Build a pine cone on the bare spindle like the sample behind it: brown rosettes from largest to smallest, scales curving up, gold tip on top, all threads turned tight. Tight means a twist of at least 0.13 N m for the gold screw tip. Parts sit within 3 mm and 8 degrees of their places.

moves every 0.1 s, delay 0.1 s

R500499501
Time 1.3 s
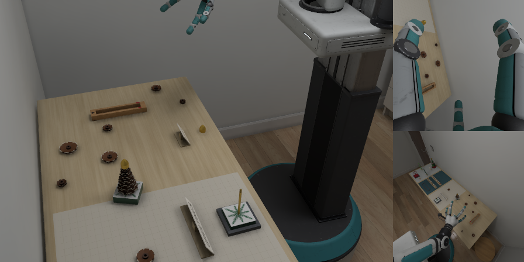C537 R487615553434536434426481564158t500410647i585472647m553573647r447573647l415472647e598518602

B501505500
B504516500
R501500499 B508531500
B510543500
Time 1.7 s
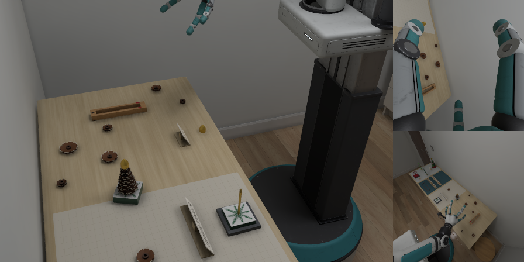C537 R487614548434536434426481564158t500410647i585472647m553573647r447573647l415472647e598518595

B512551500
B513553500
B512549500
B509540500
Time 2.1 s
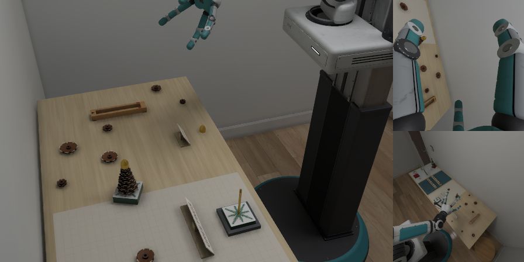C537 R488615522434536434426480564158t500410647i585472647m553573647r447573647l415472647e599518571

B506527500
B503511500
hold
hold
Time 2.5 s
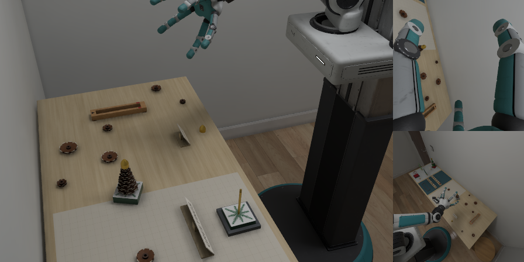C537 R487615516434536434426481564158t500410647i585472647m553573647r447573647l415472647e599518564

hold
hold
hold
hold
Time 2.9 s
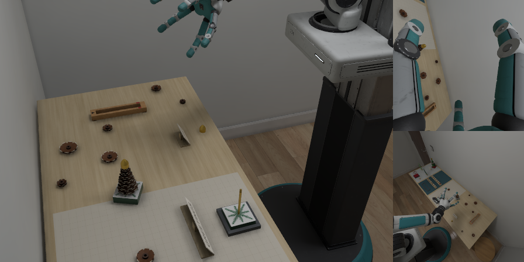C537 R488615516434536434426481564158t500410647i585472647m553573647r447573647l415472647e599518564

hold
hold
R501501501
R501507501e500507500
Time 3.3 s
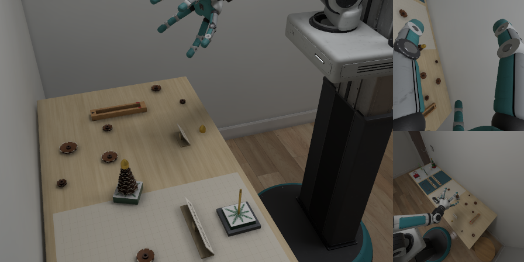C537 R488615516434536434426481564158t500410647i585472647m553573647r447573647l415472647e599518564

R500515501e501516500
R500521501e499521500
R500525501e495521500
R500523501e496521500
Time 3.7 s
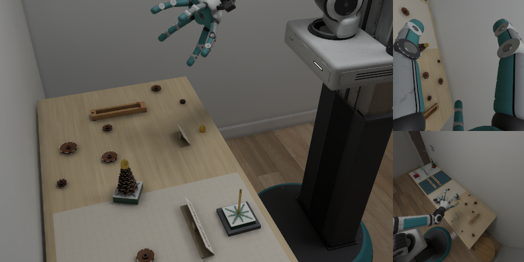C537 R488624516434536434426481564158t500410647i585472647m553573647r447573647l415472647e597527564

R500520501e499520500
R501518501e501520500
R501518502e502520500
R501513502e507520501
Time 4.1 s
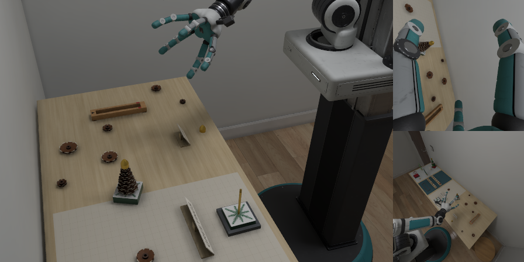C537 R488633516434536434426481564158t500410647i585472647m553573647r447573647l415472647e597536564

R500505501e506512501
hold
hold
hold
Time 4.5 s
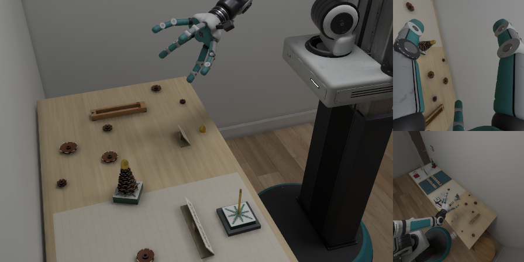C537 R487635516434536434426481564158t500410647i585472647m553573647r447573647l415472647e599538564

hold
Ri507498496m500500499r500500499l500500499
Ri512496493m492489504r508489504l512504504
Ri512496493m490487505r510487505l516505505
Ri512496492m490487504r510487504l516505504
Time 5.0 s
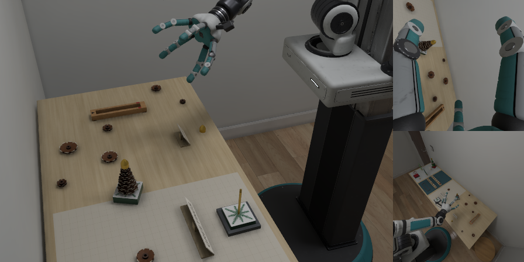C537 R488635516434536434426481564156t500410647i593470642m549568648r451568648l420474648e599538564

Rm490486503r510486503l516505503
Rm491488502r510486502l514505502
Rm492489501r510486501l513504501
Rm495492500r510486500l509503500
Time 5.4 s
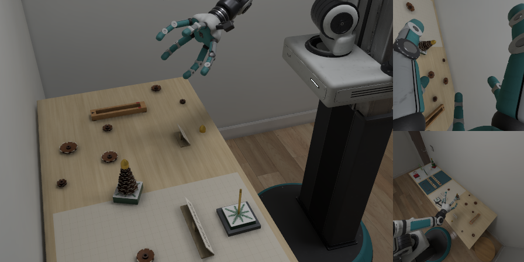C537 R487635516434536434426481564129t500410647i602467636m537552652r463551652l439480652e599538564

Ri501500500m496494499r510486499l507502499
Rm497495499r510486498l505502499
Rm497496499r509487498l505502499
Rm497496498r509487496l505502498
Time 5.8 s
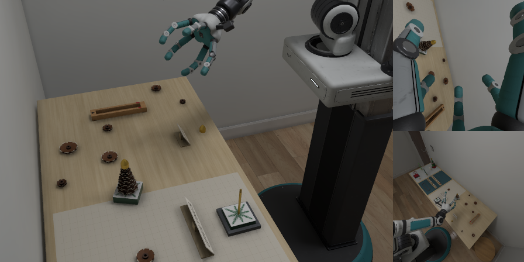C537 R487635516434536434426481564109t500410647i604466636m532544651r475534651l448483651e599538564

Rt500499500m497496498r509487496l505502498
Rm497496498r509487495l505501498
R501499502t500498500m497496498r509488494l505501498
Rm497496498r509488493l505501498
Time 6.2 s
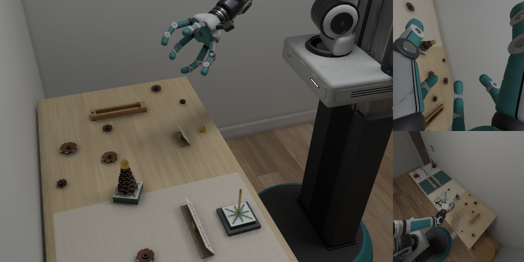C537 R488635516434536434426481564093t500409647i604467636m529539649r486519646l454485649e599538564

Rm497496498r508489493l505502498
Rt500499499r508489492
Rr508490491
Rr507490490
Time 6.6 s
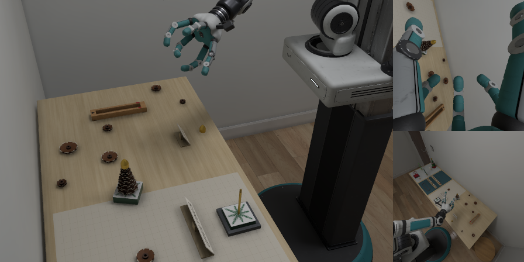C537 R488635516434536434426481564079t500408646i604467636m526535647r496506638l459487647e599538564

R500501500498501496500t500499500r507491490
R498505498495502489500r506491490
R495509496492504481500r506492489
R492512497491507475500r506492489
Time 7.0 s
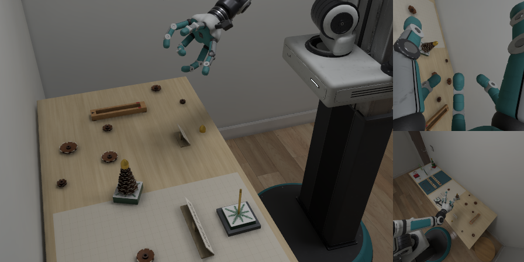C537 R487637515437540434426493566080t500406646i604467636m525535647r504495626l459487647e597539564

R490513498490510472500r505493488
R489514500491513472500r505493488
R488513502492515473500r504494488
R486512504493517475500r503495488
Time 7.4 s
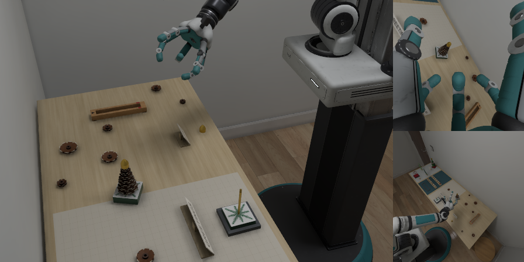C537 R483643514446556437443531576087t500406646i604467636m525535647r510486611l459487647e590540563

R484512507494519477500r502497491
R483512508495520478500r501499492
R482511509495521480500r500500494
R480510509495522483500r500500494
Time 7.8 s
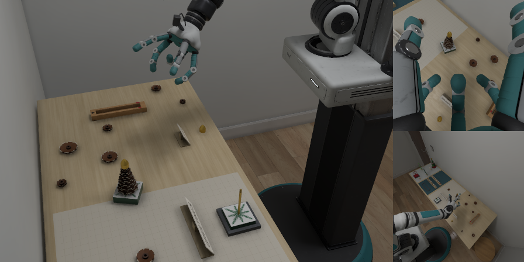C537 R475649517451569446481552583090t500406646i604467636m525535647r513482600l459487647e582541562

R479509509495523485500r500500495
R475508509495524487500r500500496
R470508510496525490500
R466509509496524492500
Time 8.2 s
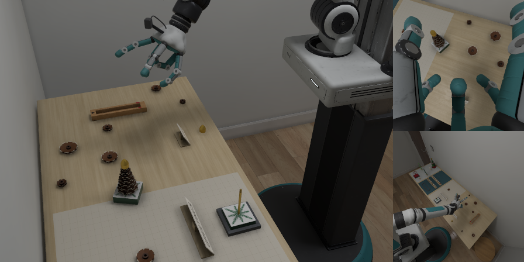C537 R464654521450576458522558579090t500406646i604467636m525535647r512483594l459487647e573544560

R456510507496523497500
R445513504498521502500
R442518500501515506500
R444522498504509509500
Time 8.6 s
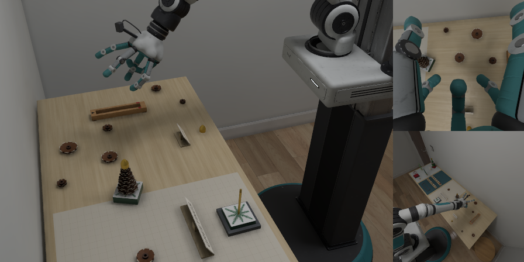C537 R442660524441576473547560565089t500406646i604467636m525535647r512483594l459487647e557553556

R451526498505507509500
R458530498505506508500
R462536497505506508500
R464544496505506508500
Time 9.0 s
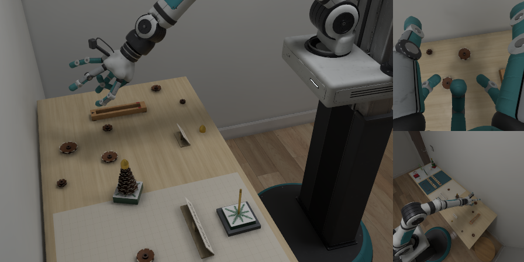C537 R421673523430570484546561565089t500406646i604467636m525535647r512483594l459487647e540567550

R468550496504506507500
R474551497503506506500
R482544498502505505500
R490533499499505505500
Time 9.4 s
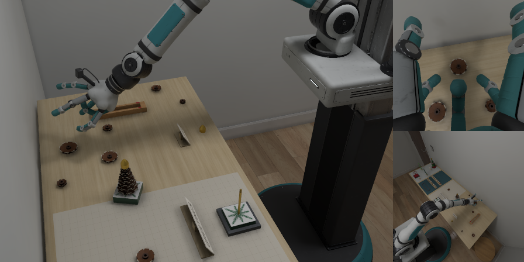C537 R407695522423564495547561564089t500406646i604467636m525535647r512483594l459487647e527588544

R495519500498504504500
R499507500
hold
hold
